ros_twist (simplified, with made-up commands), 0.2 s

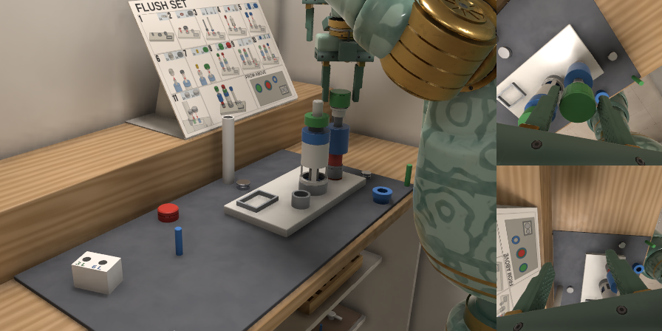R 560 -148 299, -1 0 -100, -88 -47 1, 68. L 407 -25 210, 0 0 -100, -65 -76 0, 51. Base. Camera -264 810 483, 70 -61 -38, -66 -75 1

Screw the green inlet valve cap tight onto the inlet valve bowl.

right_twist: {linear: {x: 0.000, y: 0.000, z: 0.000}, angular: {x: 0.00, y: 0.00, z: 0.00}}
right_gripper: {position: 0.068}
left_twist: {linear: {x: 0.002, y: 0.001, z: 0.001}, angular: {x: 0.00, y: 0.00, z: 0.00}}
left_gripper: {position: 0.051}
cmd_vel: {linear: {x: 0.000, y: 0.000}, angular: {z: 0.00}}
